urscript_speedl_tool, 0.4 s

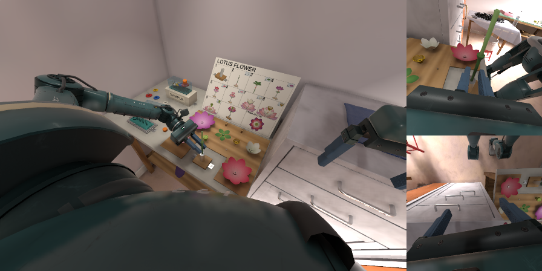R 296 234 118, 0 100 0, -93 0 38, 110. L -8 447 318, 72 37 -58, -62 -1 -78, 19. Base. Head 34 49. Camera 535, 0 76 65, 100 0 0

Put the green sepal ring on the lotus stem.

speedl(in_tool([0.000, 0.000, 0.000, 0.00, 0.00, 0.00]), a=5) # right
rq_move(0) # right
speedl(in_tool([0.003, 0.000, -0.023, -0.04, -0.10, 0.08]), a=5) # left
rq_move(204) # left
set_base([0.000, 0.000, 0.000])
set_head([0.00, 0.00])
